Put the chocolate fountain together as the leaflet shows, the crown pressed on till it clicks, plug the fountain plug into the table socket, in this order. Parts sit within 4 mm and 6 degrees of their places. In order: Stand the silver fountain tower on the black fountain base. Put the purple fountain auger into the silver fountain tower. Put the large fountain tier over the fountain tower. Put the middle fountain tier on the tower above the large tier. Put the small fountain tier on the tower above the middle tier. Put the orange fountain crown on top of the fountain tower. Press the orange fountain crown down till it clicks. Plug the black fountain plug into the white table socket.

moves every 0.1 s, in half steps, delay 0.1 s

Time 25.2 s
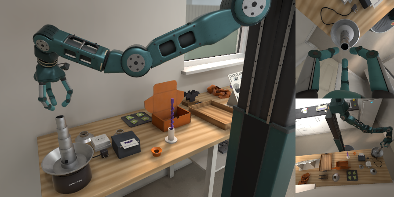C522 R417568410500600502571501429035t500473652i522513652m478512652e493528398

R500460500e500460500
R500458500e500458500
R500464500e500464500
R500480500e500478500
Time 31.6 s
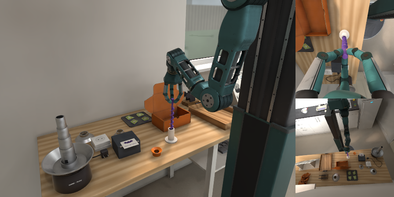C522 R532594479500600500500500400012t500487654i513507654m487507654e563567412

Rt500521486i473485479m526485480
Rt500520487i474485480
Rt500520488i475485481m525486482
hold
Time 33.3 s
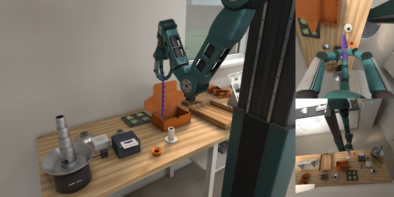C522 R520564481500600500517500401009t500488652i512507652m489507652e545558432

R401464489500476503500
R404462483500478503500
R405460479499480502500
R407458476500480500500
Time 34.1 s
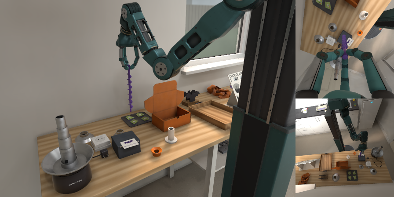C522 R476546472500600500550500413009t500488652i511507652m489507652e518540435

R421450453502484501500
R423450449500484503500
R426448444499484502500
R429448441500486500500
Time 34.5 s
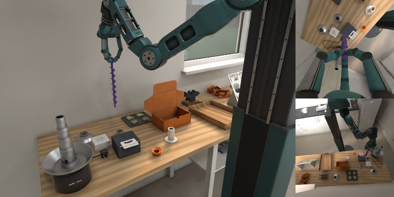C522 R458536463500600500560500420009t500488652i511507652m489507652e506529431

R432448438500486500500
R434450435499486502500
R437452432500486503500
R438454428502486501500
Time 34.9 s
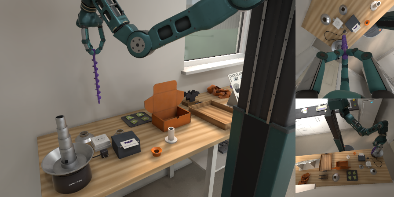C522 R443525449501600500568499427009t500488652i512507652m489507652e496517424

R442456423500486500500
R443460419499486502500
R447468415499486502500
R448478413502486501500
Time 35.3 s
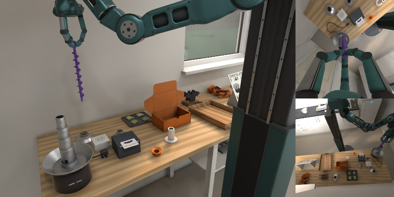C522 R430515433501600500575499434009t500488652i511507652m489507652e489504414

R454492415502486501500
R460504423499488502500
R472510441499490502500
R480512462
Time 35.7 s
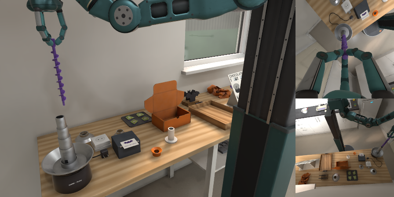C522 R421513417501600500581500442009t500488652i511507652m489507652e487496403

R490508481500498500500
hold
Rt500519489m525485481
R502500501499500502500
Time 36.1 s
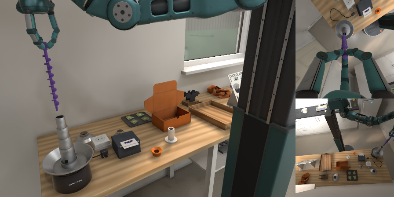C522 R418515410501600500583500445009t500488652i512507652m489507652e486495400

hold
hold
hold
R497516500500500497500
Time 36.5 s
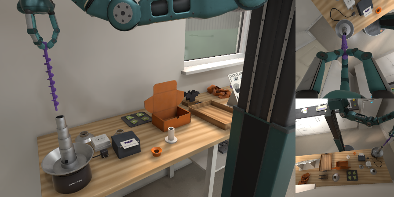C522 R418515410500600500583500445009t500488652i511507652m489507652e486495400

R493532499500500494500
R494542498501500496500
R497540497
R500540500
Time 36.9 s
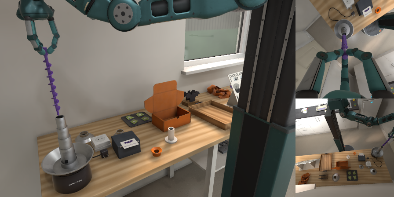C522 R417521410503600500583498445009t500488652i511507652m489507652e487496400

R500540500
R502542501
R502546501
R500558500
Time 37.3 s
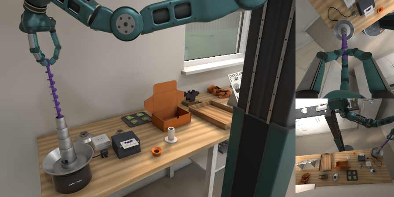C522 R417528409503600500583498445009t500488652i511507652m489507652e488503400

R498574499
R498584499
R500588500
R503590500
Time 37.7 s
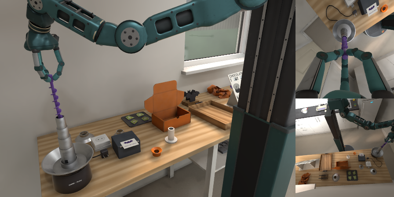C522 R417545410503600500583498445009t500488652i511507652m489507652e491512400

R503588500
R500580500
R498570499
R500552500
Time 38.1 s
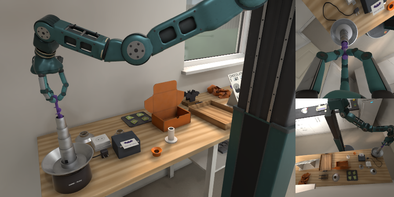C522 R417561410503600500583498445009t500488652i511507652m489507652e494520400

R500538500
R500530500
R500526500
R500516500
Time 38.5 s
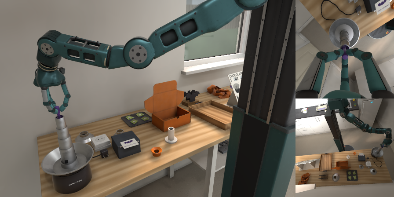C522 R417572410503600500583498445009t500488652i511507652m489507652e495523400

hold
hold
hold
R501502498
R500504500
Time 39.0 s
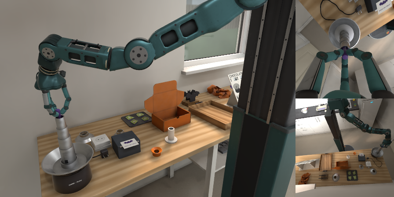C522 R417575410503600500583498445009t500488652i511507652m489507652e496523400

R500506500i474484480m525485481
R500508500
hold
hold
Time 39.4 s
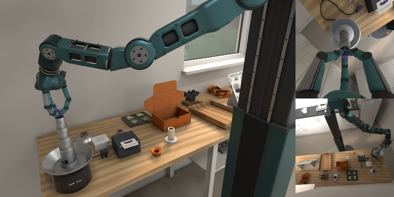C522 R417575410502600500583498445009t500488652i511507652m489507652e496523400

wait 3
R498500499500500500500
hold
R497502500
hold
hold
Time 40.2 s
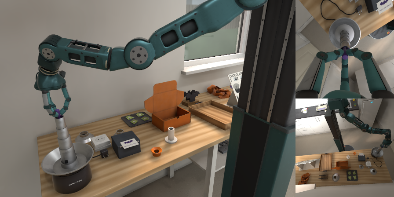C522 R416575410502600500583498445009t500488652i511507652m489507652e496523400

hold
Rt500515492i479487485m521487486
Rt500506497i491495495m508495495
Rt500499500i501500500m499500500
Rt500499500
Rt500498500i501501500m499501500
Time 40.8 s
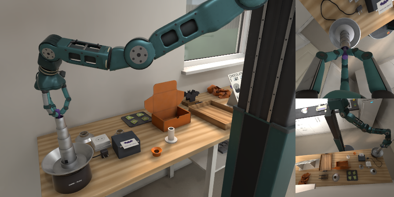C522 R416575410502600500583498445012t500486652i513507653m487507652e496523400

Rt500498500i501501500m499501500
Rt500495500i504502500m496502500
R500500500t500491500i508505500m492505500
Rm493504500
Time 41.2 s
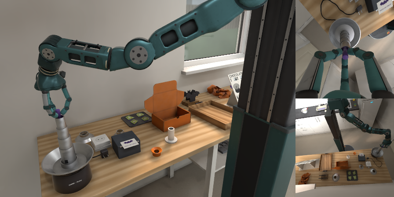C522 R416576410502600500583498445016t500484652i515508653m486508652e496523400

Ri505503500
hold
hold
hold
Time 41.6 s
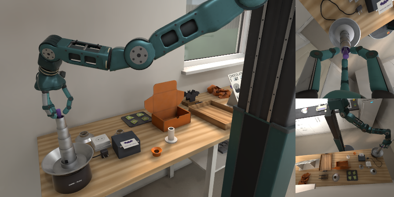C522 R416576410502600500583498445032t500476652i521512653m479512652e496523400

hold
hold
R501484498
R503464500498500499500t500497500i502501500m497502500
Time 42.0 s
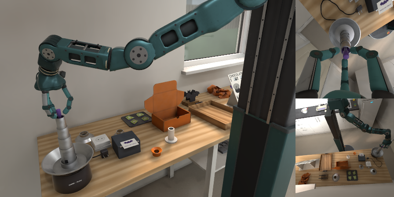C522 R416575410502600500583498445032t500476652i522512653m479512652e496523400

R503444500t500491500i507504500m492504500
R500432500t500486500i512507500m488507500
R500430500t500483500i515509500m485509500
R501434498t500484500i515509500m485509500
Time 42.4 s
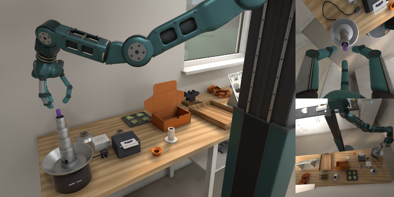C522 R417563410502600500583498445051t500465652i529517653m471517652e494521400

R500448500t500489500
R500464500
R500482500501500498500
hold
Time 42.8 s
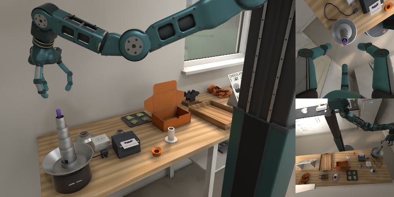C522 R417554410503600500583498445078t500452652i541524653m459524652e492517400

hold
hold
hold
B497500501
B491500503
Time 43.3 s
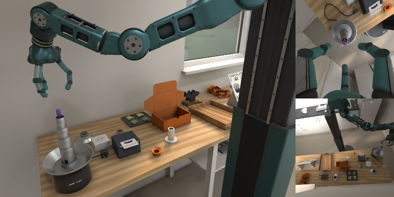C522 R417553410503600500583498445080t500452652i542524653m458524652e492516400

B483500506
B476500508
B470500510
B464500513
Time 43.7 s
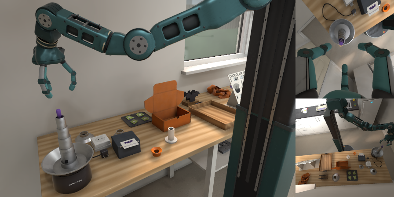C522 R422553409504600500584497446080t500452652i542524653m458524652e498516401

B458499515
B452499517
B447499517
B442499517
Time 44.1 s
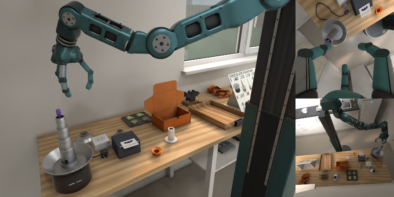C522 R438553409503600500586497450080t500452652i542524653m458524652e515516404

B438499519
R504498501 B435499521
B433499523
B430498524
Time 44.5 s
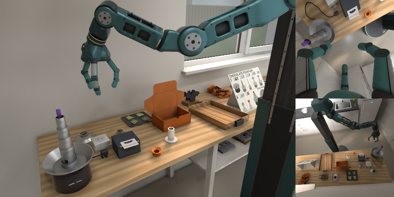C522 R459553412503600501589498454080t500452652i542524653m458524652e539516411

B428498524
B427498523
B426498522
B426498523
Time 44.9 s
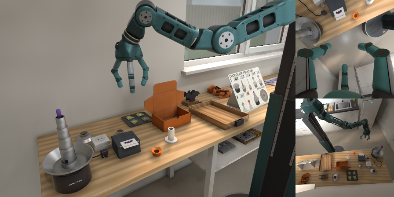C522 R487553415503600501592498460080t500452652i542524653m458524652e566516420

B428499522
B430499522
B432498523
B435498523
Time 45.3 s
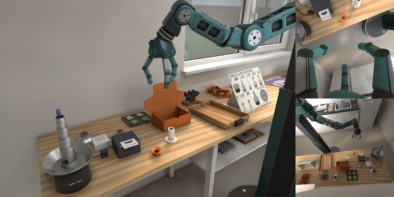C522 R515553422503600501594498466080t500452652i542524653m458524652e594516432

B438499519
B442499517
B447499517
B452499516
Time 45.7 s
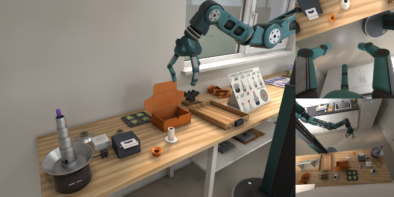C522 R542553430503600501596498473080t500452652i542524653m458524652e617516444

B457499513
R496502498 B463499512
B469499509
B476500507
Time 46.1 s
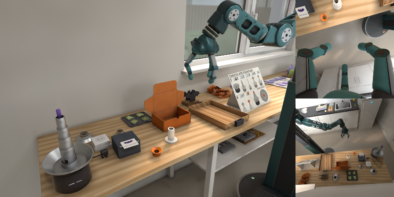C522 R559553435503600501598498478080t500452652i542524653m458524652e632516453

B483500504
B490500504
B496500502
B501500496
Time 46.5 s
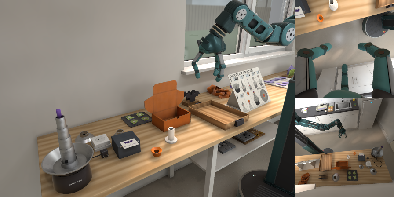C522 R565552439503600501598498479080t500452652i542524653m458524652e639516457

B504500487
B507500476
R499500503 B509499466
R499500505 B511499457
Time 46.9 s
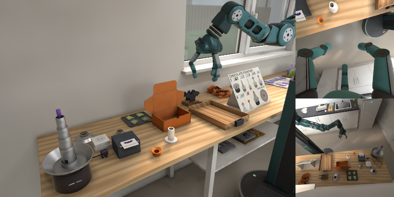C522 R563553442503600501597498477080t500452652i542524653m458524652e636516459

B513499450
B516499443
R497502500 B518499436
B519499430
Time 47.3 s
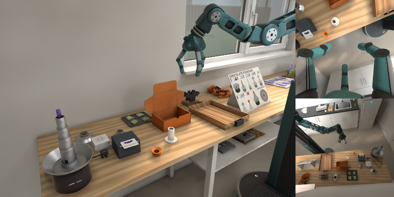C522 R551553466503600501592498461080t500452652i542524653m458524652e627516470

R498500501 B519498425
B520498422
B521498421
B522498421
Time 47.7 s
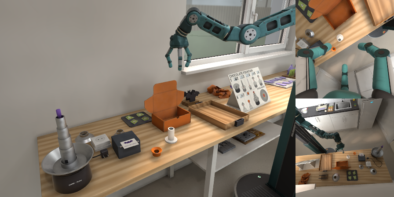C522 R541553500503600500581498442080t500452652i542524653m458524652e616516488

R500500500 B521498420
B521498421
B520498424
B519498427
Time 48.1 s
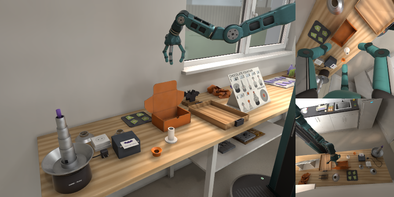C522 R539553534503600499567497426080t500452652i542524653m458524652e609516509

B518498432
B516498438
B514499446
B512499453
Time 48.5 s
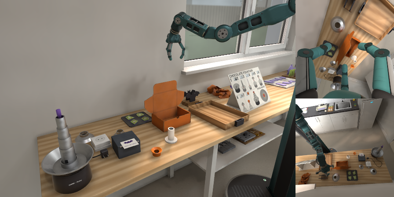C522 R545553573503600499548497412080t500452652i542524653m458524652e607516528

R501498496 B510499460
B508499468
R500500498 B505499478
R500500498 B503499488
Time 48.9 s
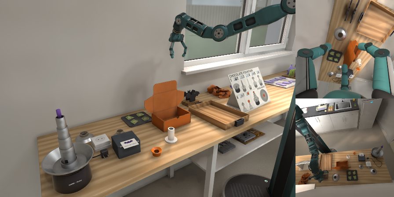C522 R551553591503600498537497407080t500452652i542524653m458524652e608516539

R498500496
R500498496
hold
hold
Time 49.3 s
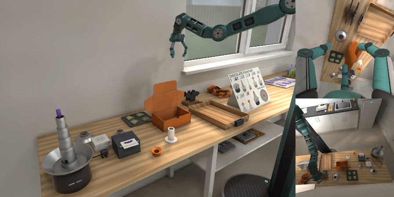C522 R552553593503600498535497406080t500452652i542524653m458524652e608516541

hold
hold
hold
hold
